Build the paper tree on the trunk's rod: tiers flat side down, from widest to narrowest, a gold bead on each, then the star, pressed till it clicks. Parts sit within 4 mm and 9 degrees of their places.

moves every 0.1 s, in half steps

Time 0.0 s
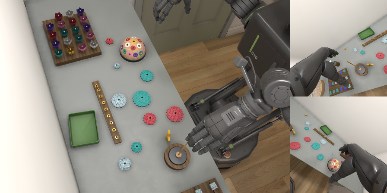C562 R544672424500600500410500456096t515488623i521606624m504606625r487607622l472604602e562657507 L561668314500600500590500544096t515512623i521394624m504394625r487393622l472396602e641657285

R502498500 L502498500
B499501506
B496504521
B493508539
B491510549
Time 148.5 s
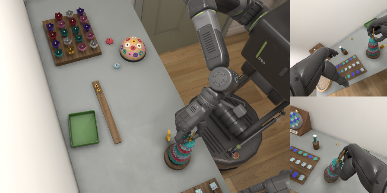C562 R555697317511593464408496462004t518532607i518560608m507543568r490542561l479540555e557640421 L593673279497600508592500539096t515512623i521394624m504394625r487393622l472396602e684667277

R482482542t500498500i500502500
R469476572t499497500i500503500
R460476592500502500500t499493501i499508500m500500503r500500502l500500502
R451488605501512498500t498488500i498512500m500500504e482496596
R447506609503522499500t499492500i498511500m500500505e491496584
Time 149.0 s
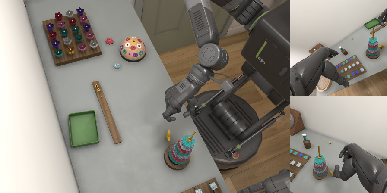C562 R546694336510593463406497466019t517523607i517570608m507543571r490541562l478540557e553638438 L593673279497600508592500539096t515512623i521394624m504394625r487393622l472396602e684667277

R445522610505530498500t500494500r500500502l500500502
R444530605505536498500t500498500m500500502r500500502
R443534603505540498500
R447532598505542498500r500499501l501499501
R448530594505542498500r500499501e499506542
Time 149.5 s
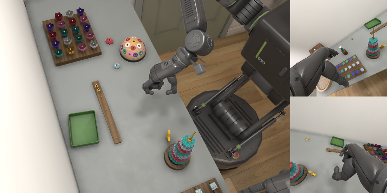C562 R533701358502594465400499493024t516519607i516574608m507543574r490541565l478540559e551640455 L593673279497600508592500539096t515512623i521394624m504394625r487393622l472396602e684667277

R452528589505542498500e501504537
R454526585505542498500r500499501e502506530
R457526582505542498500e497514526
R455526582505542498500r500500501e490528528
R455526582505544498500e487534525
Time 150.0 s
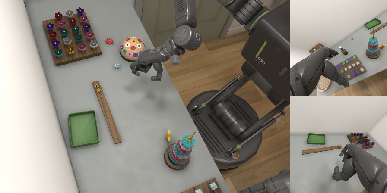C562 R520708381491595470405501532024t516519607i516574608m507543574r490540566l479539559e551643464 L593673279497600508592500539096t515512623i521394624m504394625r487393622l472396602e684667277

R455528582506544496500e486538527
R456524580505542498500e487540529
R455526582505542498500e490536526
R456528584505542498500m500500501
R454528585505544498500
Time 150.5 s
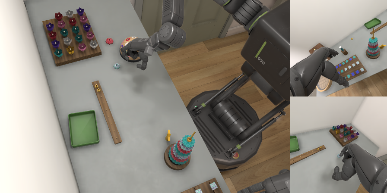C562 R510715399485596477420502560024t516519607i516574608m507543574r490540566l479539559e548652471 L593673279497600508592500539096t515512623i521394624m504394625r487393622l472396602e684667277

R454528585505542498500
R450530590505542498500
R448532596505542498500e496538528
R444532599505540498500e496542528
R443534603505538498500e501536532
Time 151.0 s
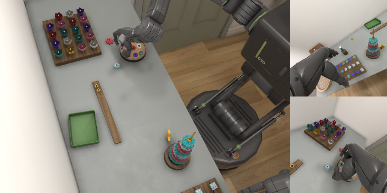C562 R496723424481598488449501586024t516519607i516574608m507543575r490540566l479539559e548660478 L593673279497600508592500539096t515512623i521394624m504394625r487393622l472396602e684667277

R442534605504532500500
R445538603504524500500e504542536
R454548596502514501500e506548543
R466558588e513556545
R480554565
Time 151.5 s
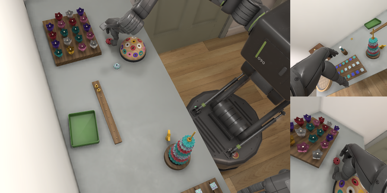C562 R484735447481598493462499592024t516519607i516574608m507543575r490540566l479539559e549670487 L593673279497600508592500539096t515512623i521394624m504394625r487393622l472396602e684667277

R493544542
R500522517
R502508505
hold
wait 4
R503496497
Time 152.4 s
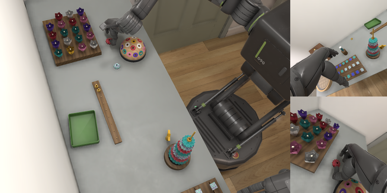C562 R483740451480598493462499592024t516519607i516574608m507543575r490540566l479539559e551673490 L593673279497600508592500539096t515512623i521394624m504394625r487393622l472396602e683667277

hold
hold
hold
R504512501
R503524503
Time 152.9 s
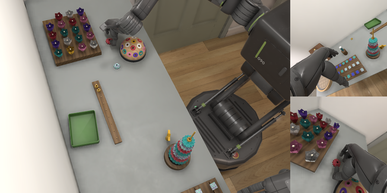C562 R484740451480598493462499592024t516519607i516574608m507543575r490540566l479539559e550674490 L593673279497600508592500539096t515512623i521394624m504394625r487393622l472396602e683667277

R503532503
R502528501
R504518501
hold
hold
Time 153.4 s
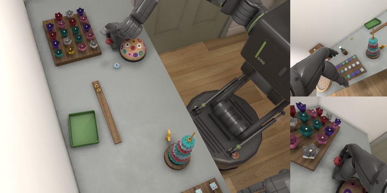C562 R484747451480598493462499592024t516519607i516574608m507543575r490540566l479539559e550675490 L593673279497600508592500539096t515512623i521394624m504394625r487393622l472396602e683667277

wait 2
Rt501504500i501495500
hold
Rt500504500i500495500
Rt500503500i500495500
Rt499500499i500499499
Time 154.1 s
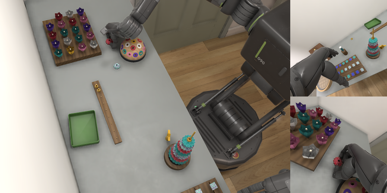C562 R484746451480598493462499592019t517523607i517569608m507543575r490540566l479539559e550675490 L593673279497600508592500539096t515512623i521394624m504394625r487393622l472396602e683667277

Rt500502499i501497499m500500497r500500497l500500498
hold
Rt501503499i501497499m500500497r500500497l501500497
Ri500496499m500500497r500500497
Ri500497499m500500497r500500497l501501498
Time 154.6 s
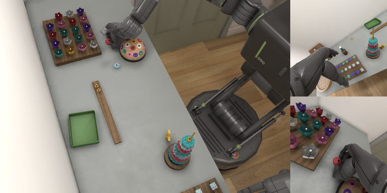C562 R484746451480598493462499592018t517523607i517569608m507543571r490540563l479539557e550675490 L593673279497600508592500539096t515512623i521394624m504394625r487393622l472396602e683667277

Rt500502499m500500497r500501498l500501498
R503494499
R503478499r500501499
R504456495500498500500
R512432479500496500500
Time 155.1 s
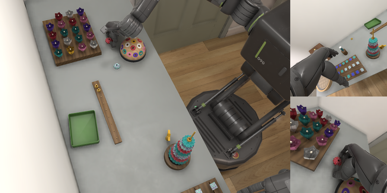C562 R484744451480598493462499592018t517523607i517569608m507543568r490541561l479540555e550675490 L593673279497600508592500539096t515512623i521394624m504394625r487393622l472396602e683667277

R525418456500492500500
R539420429500486500500
R550432412500478500500
R553444402500472500500e489468466
R554446399500468500500e489464462
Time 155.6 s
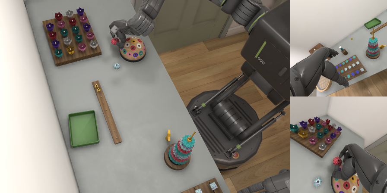C562 R493726434481598490449499586018t517523607i517569608m507543568r490541560l479540555e549669487 L593673279497600508592500539096t515512623i521394624m504394625r487393622l472396602e683667277

R556446401501464498500
R556448401501462498500
R553446402500460500500
R553446402500458500500
R553448407498458499500
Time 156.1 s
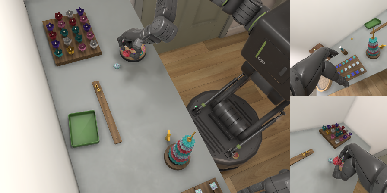C562 R504715412485598486427498568018t517523607i517569608m507543568r490541560l479540555e547661477 L593673279497600508592500539096t515512623i521394624m504394625r487393622l472396602e684667277

R552448406498458499500e498462454
R550450410498458499500
R548448409500458500500
R550450410500458500500
R551450408500458500500
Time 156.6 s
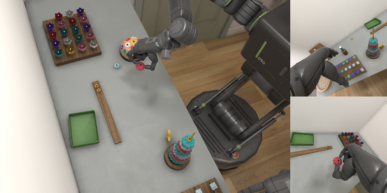C562 R518702387492598482407499536018t517523607i517569608m507543568r490541560l479540555e547653466 L593673279497600508592500539096t515512623i521394624m504394625r487393622l472396602e684667277

R552448406498458499500
R552448404498458499500
R552448404498460499500e508470437
R552448404500462500500e511468434
R552446404498466499500
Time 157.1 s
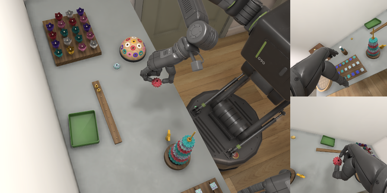C562 R531690363499598480400499502018t517523607i517569608m507543568r490541560l479540555e548646451 L593673279497600508592500539096t515512623i521394624m504394625r487393622l472396602e684667277

R553446402498468499500
R554446400498470499500
R553446402499474502500
R555454403499482502500
R555462403
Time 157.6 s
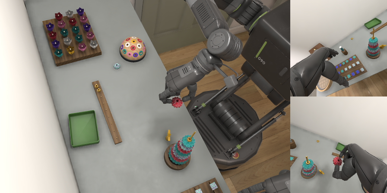C562 R544678338503598480402499479018t517523607i517569608m507543568r490541560l479540555e553640431 L593673279497600508592500539096t515512623i521394624m504394625r487393622l472396602e684667277

R554478405498498499500
R549494412
R539506429
R529508451
R515504478
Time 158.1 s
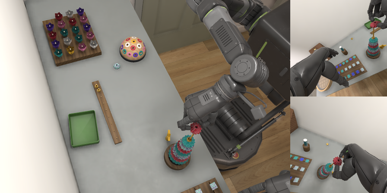C562 R555676318504598480402499478018t517523607i517569608m507543568r490541560l479540555e562640412 L593674278497600508592500539096t515512623i521394624m504394625r487393622l472396602e684667277

R507502494
R499498502
hold
hold
hold
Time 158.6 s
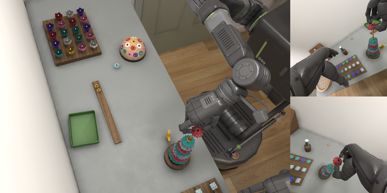C562 R555677317504598480402499478018t517523607i517569608m507543568r490541560l479540555e563640410 L593673279497600508592500539096t515512623i521394624m504394625r487393622l472396602e683667277

R501498503
hold
R500498506
hold
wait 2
R500504506
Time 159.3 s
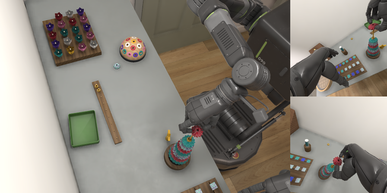C562 R555677317504598480402499478018t517523607i517569608m507543568r490541560l479540555e563640411 L593673279497600508592500539096t515512623i521394624m504394625r487393622l472396602e684667277

R499512508
R499518508
R500522506498500499500e496502505
R499534504488500498500e484510515
R499544502478500496500e470524525
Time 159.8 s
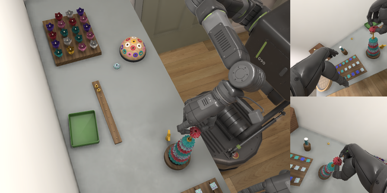C562 R555682318504597477402499478018t517523607i517569608m507543568r490541560l479540555e561641413 L593674279497600508592500539096t515512623i521394624m504394625r487393622l472396602e683667277

R500552504474500495500e462534529
R500554504479498494500e468532522
R501544503486498497500
R501530503494500498500
R503516503
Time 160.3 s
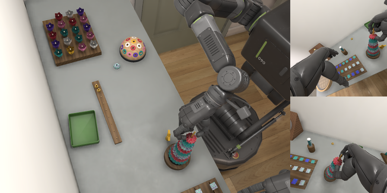C562 R555693317507593464403499478018t517523607i517569608m507543568r490541560l479540555e554647418 L593673279497600508592500539096t515512623i521394624m504394625r487393622l472396602e684667277

hold
hold
hold
R501494503t499501499
Rt499500500i500499500
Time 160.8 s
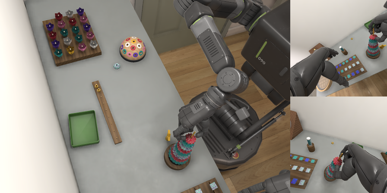C562 R555694318508593464402499478018t517523607i517569608m507543568r490541560l479540555e554648418 L593673279497600508592500539096t515512623i521394624m504394625r487393622l472396602e684667277

R501492503t500499500i500501500
R501492503i500502500
R499490502t501497500i500503500
R499490502t499493501i499507500m500500503r500500502l500500502
Rt499494500m500500504
